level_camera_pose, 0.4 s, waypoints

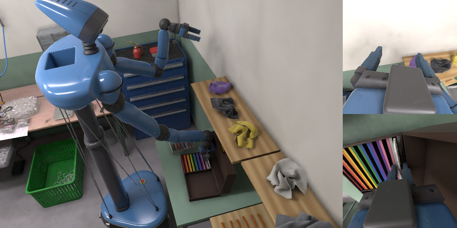R 113 1417 1132, 0 100 0, 99 0 12, 19. L 105 720 1572, 92 37 -9, -9 0 -100, 94. Base. Camera 1463, -6 66 75, 100 9 0
R528854533500600500599500512019 L526680643592537491491500400094 B500500500

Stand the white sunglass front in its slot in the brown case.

R529854533500600500599500512014
